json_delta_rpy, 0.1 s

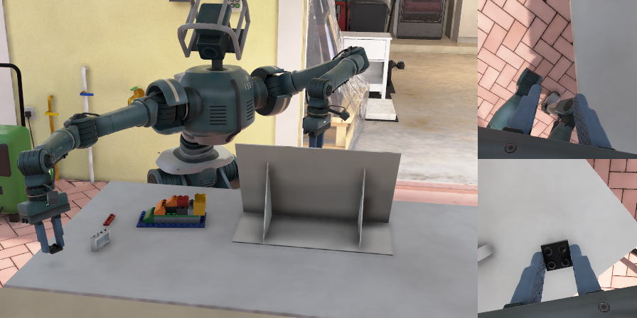R 389 -721 54, 19 5 -98, 26 -96 0, 31. L 388 139 129, -1 0 -100, 41 -91 0, 40. Base. Camera 1723 -1111 737, -77 55 -33, 58 82 1

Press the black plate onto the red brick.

{"right": {"position": {"x": -2.4, "y": 18.3, "z": 13.4}, "rotation": {"roll": 0.7, "pitch": 0.0, "yaw": 1.9}, "grip": 0.00}}
